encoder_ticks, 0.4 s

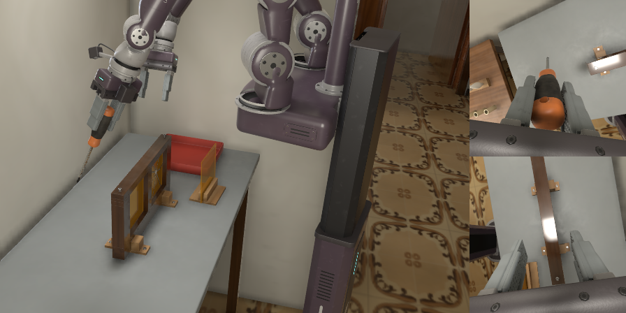R joints -23 34 18 94 44 37 65, 427 64 376, -8 41 -91, 98 19 0, 57. L joints 34 0 35 115 1 7 125, 367 395 422, 31 21 -93, -30 -91 -30, 33. Torso joints 938. Base. Camera -326 1354 928, 32 -84 -44, -92 -39 8
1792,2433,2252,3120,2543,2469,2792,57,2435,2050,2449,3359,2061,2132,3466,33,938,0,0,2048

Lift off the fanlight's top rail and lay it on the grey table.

1794,2431,2253,3122,2544,2469,2789,57,2431,2048,2448,3361,2050,2132,3481,0,938,0,0,2048
